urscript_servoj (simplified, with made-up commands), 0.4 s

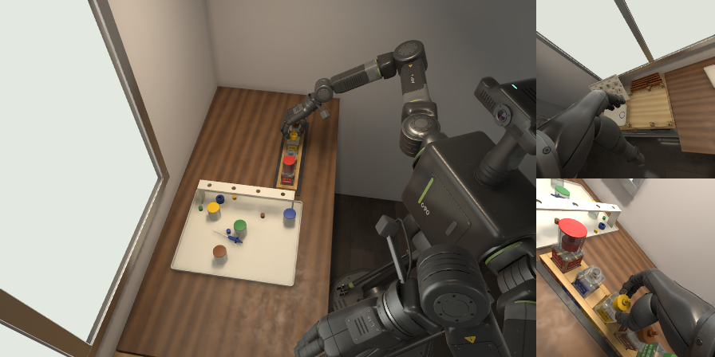R joints 77 118 -106 102 105 -26 -21, 231 -616 123, 0 0 -100, 99 -12 0, 31, tips 14 23 125, 24 68 125, 7 69 126, -10 43 56, -22 42 51. L joints 109 39 -54 87 73 -113 40, 478 234 560, 0 0 -100, -100 0 0, 96, tips 15 12 123, 21 -106 124, 4 -106 125, -13 -107 122, -28 -104 102. Torso joints 353. Base. Camera 618 339 1154, -17 -59 -79, -96 28 0
right: servoj([1.3446, 2.0659, -1.8436, 1.7857, 1.8314, -0.4542, -0.3694])
right: rq_move(174)
right: set_thumb([0.014, 0.023, 0.125])
right: set_index([0.024, 0.068, 0.125])
right: set_middle([0.007, 0.069, 0.126])
right: set_ring([-0.010, 0.043, 0.056])
right: set_little([-0.022, 0.042, 0.051])
left: servoj([1.9031, 0.6803, -0.9415, 1.5193, 1.2785, -1.9700, 0.6987])
left: rq_move(0)
left: set_thumb([0.015, 0.012, 0.123])
left: set_index([0.021, -0.106, 0.124])
left: set_middle([0.004, -0.106, 0.125])
left: set_ring([-0.013, -0.107, 0.122])
left: set_little([-0.028, -0.104, 0.102])
set_torso([0.353])
set_base([0.000, 0.000, 0.0000])

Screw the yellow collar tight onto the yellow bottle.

right: servoj([1.6225, 2.0146, -1.9552, 1.5726, 2.1548, -0.8371, -1.1057])
right: rq_move(138)
right: set_thumb([0.015, 0.017, 0.125])
right: set_index([0.024, 0.076, 0.125])
right: set_middle([0.007, 0.077, 0.126])
right: set_ring([-0.010, 0.039, 0.062])
right: set_little([-0.021, 0.040, 0.058])
left: servoj([1.9027, 0.6808, -0.9413, 1.5184, 1.2786, -1.9693, 0.6976])
set_base([0.000, 0.000, 0.0001])
